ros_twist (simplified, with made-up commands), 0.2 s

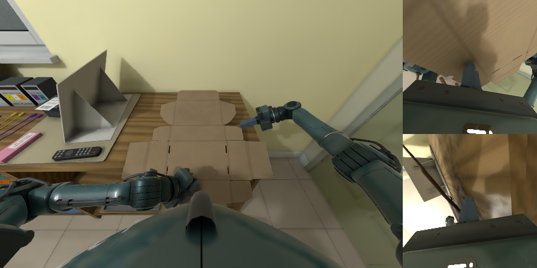R 603 -201 834, 9 88 -46, -5 -46 -89, 0. L 317 22 797, 41 -49 -77, 49 -59 64, 0. Base. Head 0 45. Camera 110 0 1261, 71 0 -71, 0 -100 0

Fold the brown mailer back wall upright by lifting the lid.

right_twist: {linear: {x: 0.004, y: 0.142, z: -0.003}, angular: {x: 0.16, y: -0.04, z: 0.00}}
right_gripper: {position: 0.000}
left_twist: {linear: {x: 0.000, y: 0.000, z: 0.000}, angular: {x: 0.00, y: 0.00, z: 0.00}}
left_gripper: {position: 0.000}
cmd_vel: {linear: {x: 0.000, y: 0.000}, angular: {z: 0.00}}
head: {pan: 0.00, tilt: 0.00}
